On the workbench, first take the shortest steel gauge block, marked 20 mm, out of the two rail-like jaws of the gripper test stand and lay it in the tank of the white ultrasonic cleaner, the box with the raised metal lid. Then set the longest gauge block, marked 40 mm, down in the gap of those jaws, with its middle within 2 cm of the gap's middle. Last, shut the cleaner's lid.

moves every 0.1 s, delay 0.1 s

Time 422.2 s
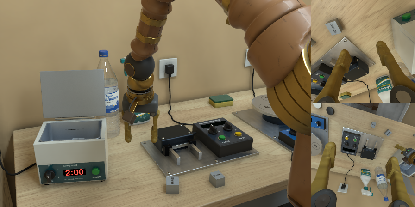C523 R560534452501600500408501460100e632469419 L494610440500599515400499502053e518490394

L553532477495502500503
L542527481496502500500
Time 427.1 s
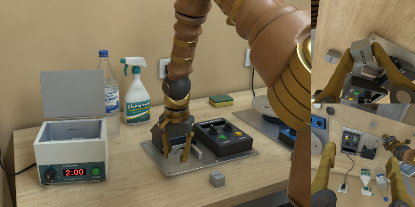C523 R560534452501600500408501460100e632469419 L516625446503600506410500544034e529501407

L512497529501524500500
L512499529501524500500
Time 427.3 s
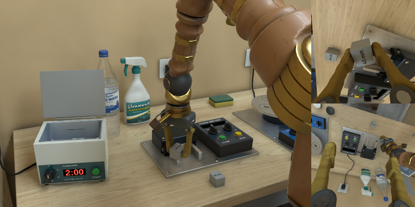C523 R560534452501600500408501460100e632469419 L518624451504600506417500556034e530502408

L512501528500523500500
L511502528500523500500
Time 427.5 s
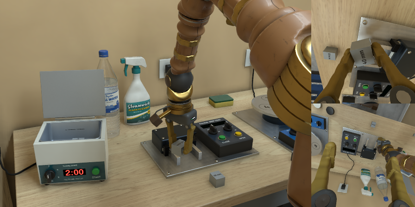C523 R560534452500600500408501460100e632469419 L520624455505600506425500567034e531504409

L511504526501522500500
L510505525501521500500
